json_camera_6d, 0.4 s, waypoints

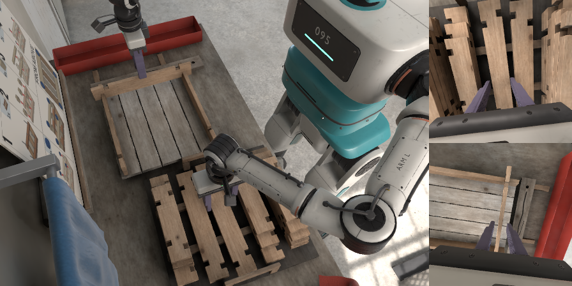R -231 -228 1073, -1 55 84, -36 -78 51, 34. L 14 159 937, 0 54 84, -93 30 -20, 57. Base. Camera 1709, 1 -54 -84
{"right": {"position": [-0.231, -0.228, 1.073], "rotation": [-0.931, 0.298, -0.211, -0.365, -0.781, 0.507], "gripper": 0.034}, "left": {"position": [0.014, 0.159, 0.937], "rotation": [0.358, 0.784, -0.507, -0.934, 0.298, -0.199], "gripper": 0.057}, "base": [0.000, 0.000, 0.000]}

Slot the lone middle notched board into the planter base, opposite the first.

{"right": {"position": [-0.231, -0.228, 1.073], "rotation": [-0.931, 0.298, -0.211, -0.365, -0.781, 0.507], "gripper": 0.034}, "left": {"position": [0.014, 0.160, 0.938], "rotation": [0.358, 0.784, -0.506, -0.934, 0.297, -0.200], "gripper": 0.017}, "base": [0.000, 0.000, 0.000]}
